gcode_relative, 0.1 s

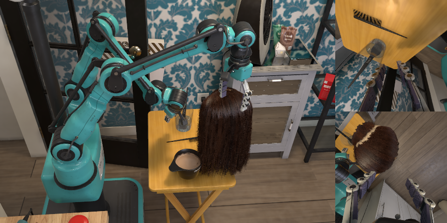R 640 -161 452, 0 0 -100, 56 -83 0, 87. L 442 123 141, -6 54 -84, -77 -57 -30, 36. Camera 347 -1097 1209, 5 76 -65, 100 -7 0

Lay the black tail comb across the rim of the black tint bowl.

T2 G91 G1 X0.9 Y-3.2 Z-4.6 A-2.3 B-1.4 C4.5 S35.7
